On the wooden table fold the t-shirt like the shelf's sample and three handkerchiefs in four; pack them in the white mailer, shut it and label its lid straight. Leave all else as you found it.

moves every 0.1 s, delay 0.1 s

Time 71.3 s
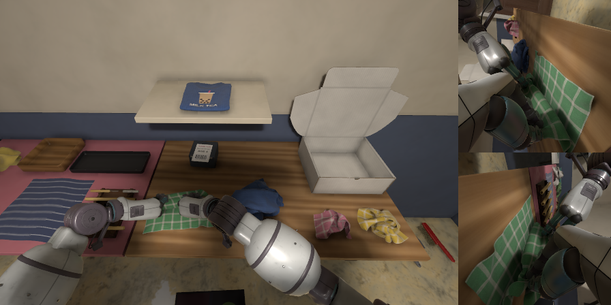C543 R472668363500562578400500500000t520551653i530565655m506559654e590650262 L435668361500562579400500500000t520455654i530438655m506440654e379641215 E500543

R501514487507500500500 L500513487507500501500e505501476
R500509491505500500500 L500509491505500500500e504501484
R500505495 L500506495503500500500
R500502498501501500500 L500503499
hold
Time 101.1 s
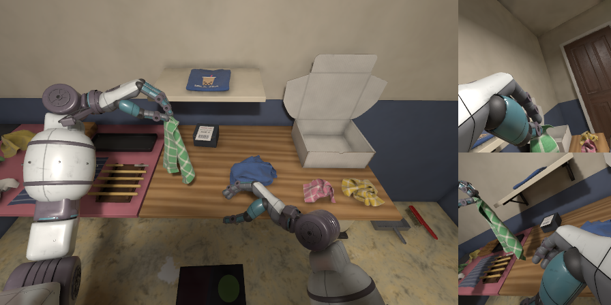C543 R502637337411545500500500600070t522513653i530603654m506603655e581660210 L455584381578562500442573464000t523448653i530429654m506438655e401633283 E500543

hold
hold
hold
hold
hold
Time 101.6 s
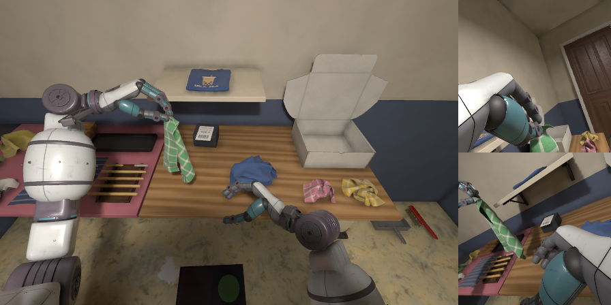C543 R502637337411545500500500600070t522513653i530603654m506603655e581660210 L455584381578562500442573464000t523448653i530429654m506438655e401633282 E500543

hold
hold
hold
hold
hold
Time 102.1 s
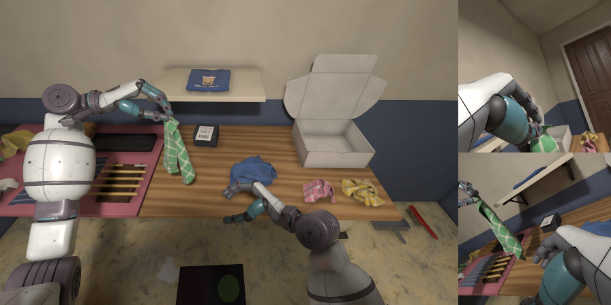C543 R502637337411545500500500600070t522513653i530603654m506603655e581660210 L455584381578562500442573464000t523448653i530429654m506438655e401633282 E500543

hold
hold
hold
hold
hold
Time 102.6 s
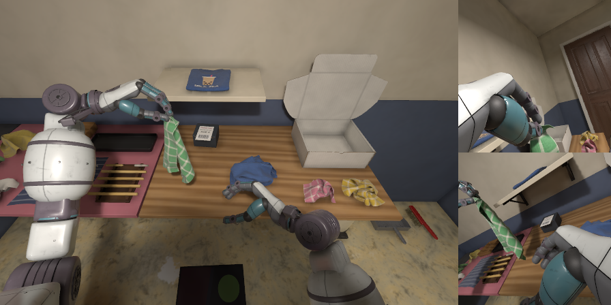C543 R502637337411545500500500600070t522513653i530603654m506603655e581660210 L455584381578562500442573464000t523448653i530429654m506438655e401633282 E500543

hold
hold
hold
hold
R499500503500501501500t500502500i500499500m500499500 L500499500500497500500
R498500506501502503500t500505500i500495500m500496500 L500498500500493500500
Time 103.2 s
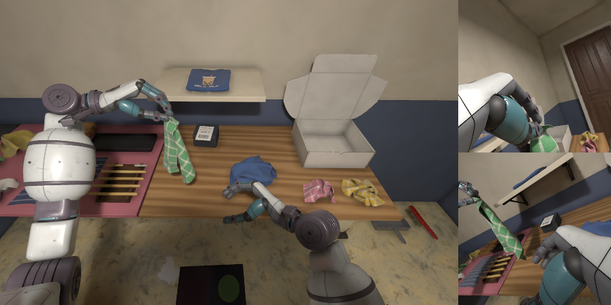C543 R502637338411545500500500600070t522513653i530603654m506603655e580660210 L455584381578562501442573464000t523448653i530429654m506438655e401633282 E500543

R497501510502503504500t500509500i500492500m500492500 L500497500500489500500
R497501513502504505500t500511500i500490500m500490500e499500502 L500496500500487500500
R496500515502505506500t500504500i500495500m500495500e507499504 L500497500500486500500
R497501515502505506500t500503500i500496500m500495500e502500503 L500496500500485500500
R496502514502505506500t500502500i500497500m500496500e493502501 L501497500500484500500
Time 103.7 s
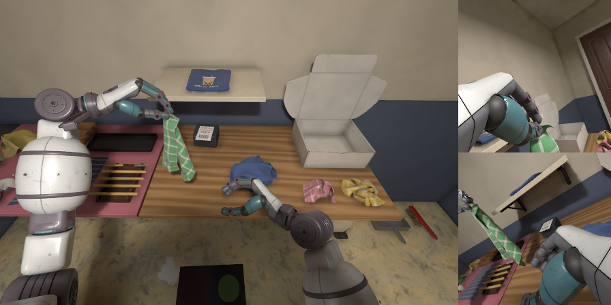C543 R500637343408539506506498600050t522523653i530593654m506594655e580660211 L455582382576563515449573453000t523448653i530429654m506438655e400637276 E500543

R496501515503505506500e497501503 L500496500501485500500
R495501514503505506500i500499500m500499500e504499505 L500497500501485500500
R496501515502505506500t500507499i500496499m500498499e499500505 L501496500501485500500
R496501515502505506500t499500500i500501500m500499500e491501503 L502496500501485500500
R496501514502504506500t500504500i500498500m500498500e495501505 L501497500500485500500
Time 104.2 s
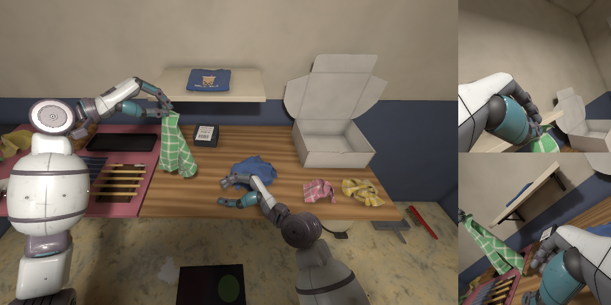C543 R498636352405527516515495599042t522527653i530589654m506590654e579660214 L455580383568563537465573441000t523448653i530429654m506439655e402643266 E500543

R495501514502504506500t500498501i500502501m500501501e503500507 L500496500500485499500
R496502514502505505500t500499500m500501500e499501506 L501497501500485500500
R497501515502505505500i500501500e489502504 L502496501501485500500
R496501515502505506500e477504501 L502496501501485500500
R495501515502505506500e476504501 L502497500500484500500
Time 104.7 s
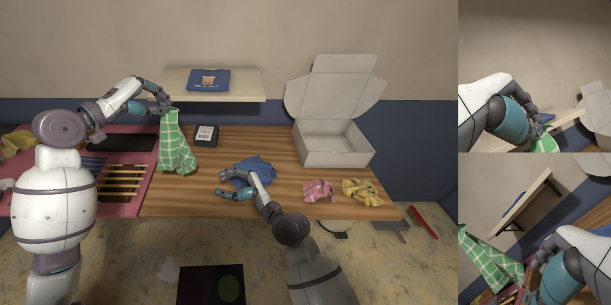C543 R496637359404518523522493597044t521526653i530590655m506590654e578661216 L455578384558563553481573434000t523448653i530429654m506439655e408647262 E500543

R495502514502505506500e481503503 L501497501500484500500
R495501515503505506500e486502505 L502496501500485500500
R496502515502505506500 L503497501500485501500e521506500
R496501515502505506500 L503496501500485501500e511503499
R495501514502505506500 L501496501500485501500e508502500
